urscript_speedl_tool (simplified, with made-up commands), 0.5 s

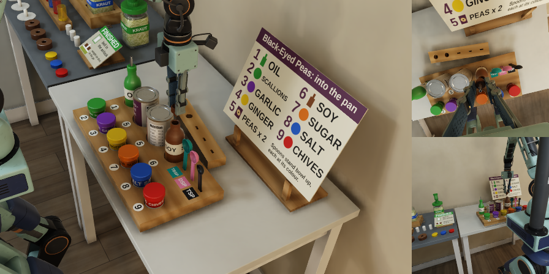R -34 740 981, 0 100 1, 50 0 -87, 26. Base. Camera 951, 3 65 76, 100 -5 0

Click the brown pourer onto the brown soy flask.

speedl(in_tool([-0.007, 0.007, -0.001, 0.00, 0.00, 0.00]), a=5)
rq_move(229)
set_base([0.000, 0.000, 0.000])
